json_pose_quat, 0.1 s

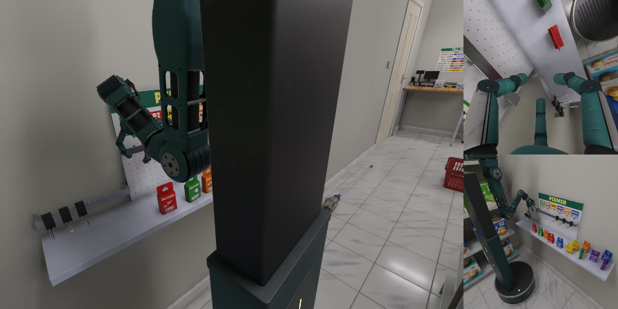R 421 -44 232, 24 -3 -97, -39 91 -13, 53, tips 0 -35 153, 30 17 153, -30 17 152. Base. Camera -264 277 508, 61 -70 -38, -76 -65 -3
{"arm": {"position": [0.421, -0.044, 0.232], "rotation": [0.116, -0.207, 0.970, -0.042], "gripper": 0.053, "thumb": [0.000, -0.035, 0.153], "index": [0.030, 0.017, 0.153], "middle": [-0.030, 0.017, 0.152]}, "base": [0.000, 0.000, 0.000]}

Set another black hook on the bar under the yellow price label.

{"arm": {"position": [0.443, 0.017, 0.211], "rotation": [0.112, -0.210, 0.971, -0.036], "gripper": 0.052, "thumb": [0.000, -0.035, 0.152], "index": [0.030, 0.018, 0.153], "middle": [-0.030, 0.018, 0.153]}}
